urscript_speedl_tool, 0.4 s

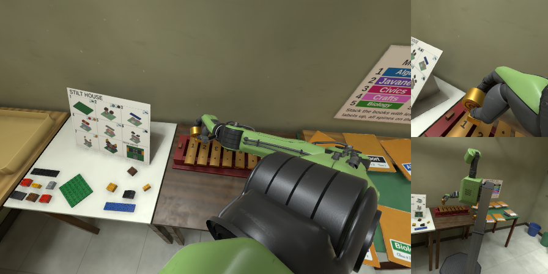R -29 598 479, -45 87 18, -12 -26 96, 25, tips 17 26 124, 23 67 125, 8 66 125, -10 43 56. Base. Head -46 53. Camera 807, 0 80 61, 100 0 0

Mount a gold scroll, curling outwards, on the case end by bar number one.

speedl(in_tool([0.086, 0.029, 0.152, 0.14, -0.23, 0.54]), a=5)
rq_move(226)
set_thumb([-0.004, 0.000, 0.000])
set_index([0.001, 0.003, 0.001])
set_middle([0.000, 0.000, 0.000])
set_ring([0.000, 0.000, 0.000])
set_base([0.000, 0.000, 0.000])
set_head([0.00, 0.00])
